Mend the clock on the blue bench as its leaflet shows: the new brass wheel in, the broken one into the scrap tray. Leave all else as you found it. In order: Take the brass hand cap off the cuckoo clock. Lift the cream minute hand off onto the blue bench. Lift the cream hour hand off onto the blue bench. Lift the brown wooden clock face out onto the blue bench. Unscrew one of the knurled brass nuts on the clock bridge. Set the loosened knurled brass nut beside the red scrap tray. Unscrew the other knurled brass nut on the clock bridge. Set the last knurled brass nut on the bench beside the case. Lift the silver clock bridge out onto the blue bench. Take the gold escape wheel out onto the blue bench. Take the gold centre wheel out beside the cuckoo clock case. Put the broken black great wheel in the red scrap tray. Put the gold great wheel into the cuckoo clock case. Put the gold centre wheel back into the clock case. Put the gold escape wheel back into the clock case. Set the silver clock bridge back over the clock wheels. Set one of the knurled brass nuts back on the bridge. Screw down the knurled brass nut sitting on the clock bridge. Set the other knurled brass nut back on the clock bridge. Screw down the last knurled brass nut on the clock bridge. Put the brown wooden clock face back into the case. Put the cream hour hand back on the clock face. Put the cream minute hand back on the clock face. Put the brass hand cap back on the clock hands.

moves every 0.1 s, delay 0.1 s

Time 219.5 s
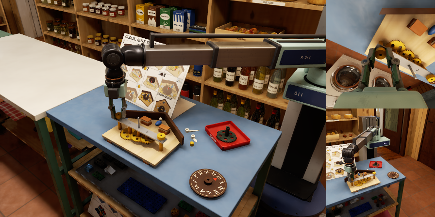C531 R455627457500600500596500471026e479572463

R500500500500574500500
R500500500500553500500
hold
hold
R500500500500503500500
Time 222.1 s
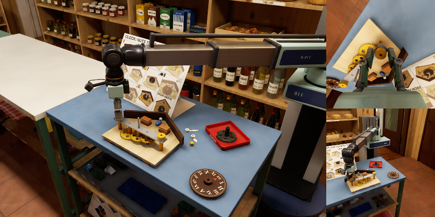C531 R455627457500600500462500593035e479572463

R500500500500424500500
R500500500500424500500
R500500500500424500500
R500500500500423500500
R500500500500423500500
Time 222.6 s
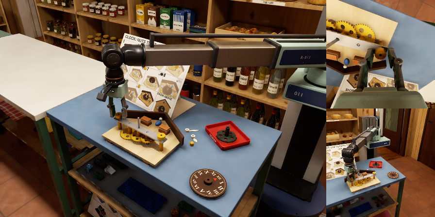C531 R455627457500600500402500519035e479572464

R500500500500424500500
R500500500500424500500
R500500500500424500500
R500500500500424500500
R500500500500428500485
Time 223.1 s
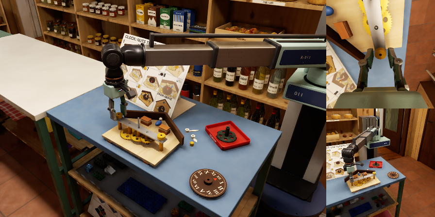C531 R455627457500600500448500415035e479572463

R500500500500448500500
hold
R500500500500489500500
hold
R500500500500499500492
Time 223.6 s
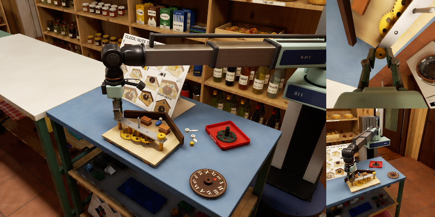C531 R455627457500600500502500400026e479572463

hold
hold
R500500500500525501500
R500500500500550501500
R500500500500569500500
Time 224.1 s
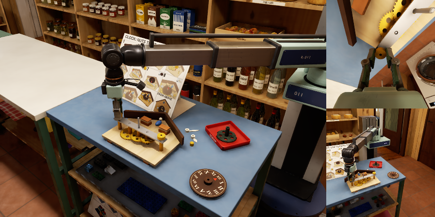C531 R455627457500600500489500401026e479572463

R500500500500575500500
R500500500500577500500
R500500500500577500500
R500500499500577500500
R500500499500577500500
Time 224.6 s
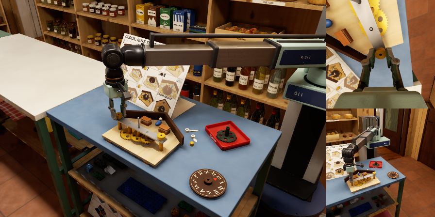C531 R455627457500600500407500463026e479572463

R500500499500577500500
R500500499500578500500
R500500500500578500500
R499500500500578500500
R499500500500577500500
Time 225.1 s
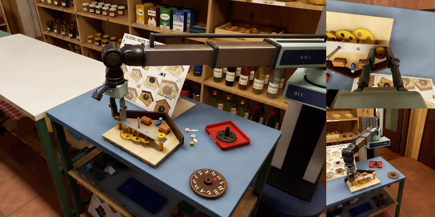C531 R455627457500600500419500559026e479572463

R499500499500577500500
R499500499500577500500
R499500499500578500500
R499500500500578500500
R499500500500578500500
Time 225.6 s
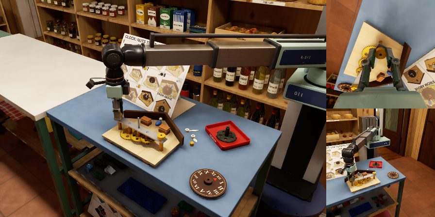C531 R455627457500600500529500596026e479572463

R499500500500577500500
R499500500500577500500
R499500500500577500500
R499500500500578500500
R500500500500578500500
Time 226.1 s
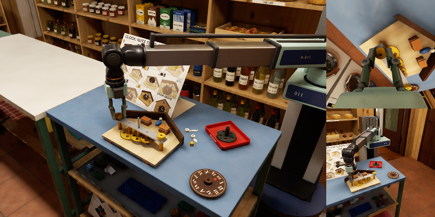C531 R455627457500600500599500516026e479572463

R500500500500578500500
R500500500500577500500
R500500500500573500500
R500500500500552500500
R500500500500529500500
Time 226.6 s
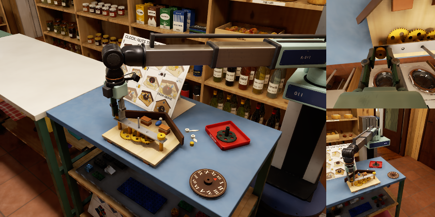C531 R455627457500600500559500420026e479572463

hold
hold
hold
hold
R500500500500495500510
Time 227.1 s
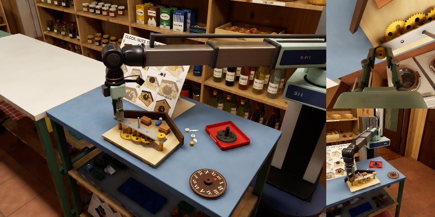C531 R455627457500600500546500411026e479572463

R500500500500488500509
R500500500500468500500
R500500500500447500500
R500500500500432500500
R500500500500426500500
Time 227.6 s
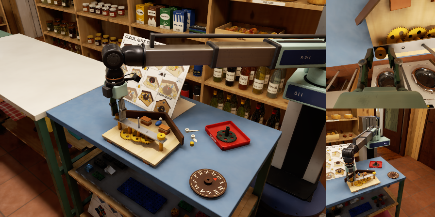C531 R455627457500600500577500437035e479572463

R500500500500425500500
R500500500500424500500
R500500500500424500500
R500500500500424500500
R500500500500424500500
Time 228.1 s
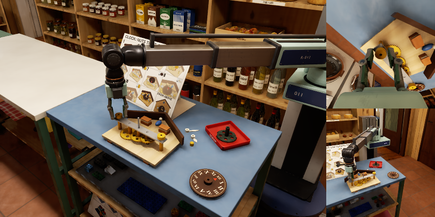C531 R455627457500600500587500549035e479572463

R500500500500424500500
R500500500501423500500
R500500500501423500500
R500500500500424500500
R500500500500424500500
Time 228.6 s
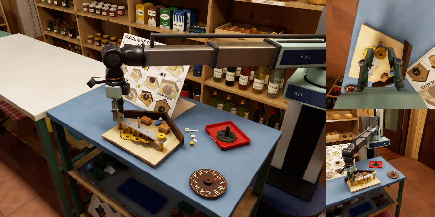C531 R455627457500600500506500600035e479572463

R500500500500424500500
R500500500500424500500
R500500500500424500500
R500500500500424500500
R500500500500423500500
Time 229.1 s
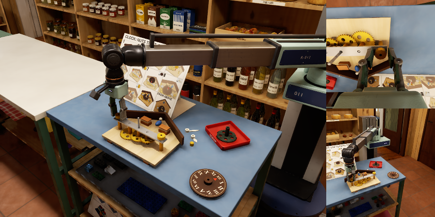C531 R455627457500600500409500541035e479572463

R500500500500423500500
R500500500500424500500
R500500500500424500500
R500500500500424500500
R500500500500424500500
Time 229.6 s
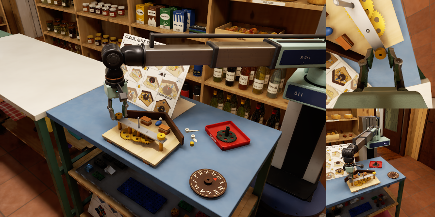C531 R455627457500600500423500436035e479572463

R500500500500424500500
R500500500500427500485
R500500500500448500500
R500500500500472500500
hold
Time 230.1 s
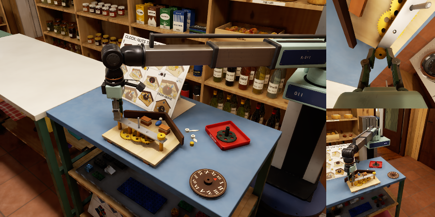C531 R455627457500600500500500400027e479572463

hold
hold
R500500500500500500492
hold
hold
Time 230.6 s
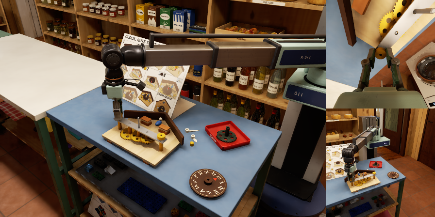C531 R455627457500600500502500400026e479572463

R500500500500524501500
R500500500500549501500
R500500500500568500500
R500500500500575500500
R500500500500577500500
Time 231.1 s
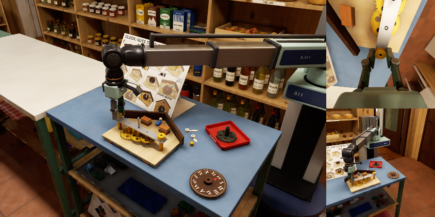C531 R455627457500600500441500419026e479572463

R500500500500578500500
R500500500500577500500
R500500500500577500500
R500500500500577500500
R500500499500578500500
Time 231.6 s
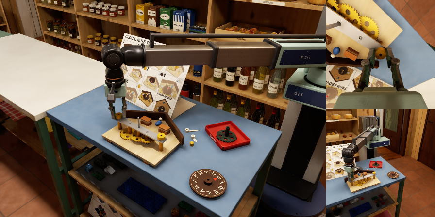C531 R455627457500600500402500518026e479572463

R500500499500578500500
R500500500500578500500
R499500500500577500500
R499500500500577500500
R499500500500577500500
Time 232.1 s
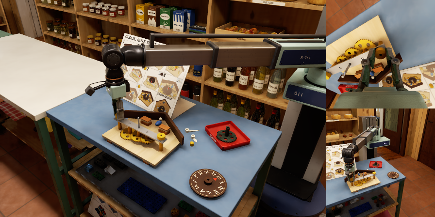C531 R455627457500600500473500596026e479572464

R499500500500578500500
R499500500500578500500
R499500500500578500500
R499500500500577500500
R500500500500577500500
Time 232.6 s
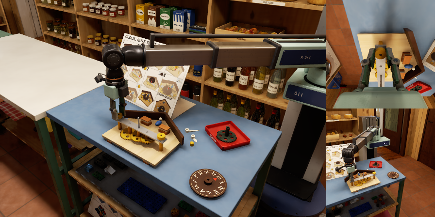C531 R455627457500600500575500566026e479572463

R500500500500577500500
R500500500500578500500
R500500500500578500500
R500500500500578500500
R500500500500577500500
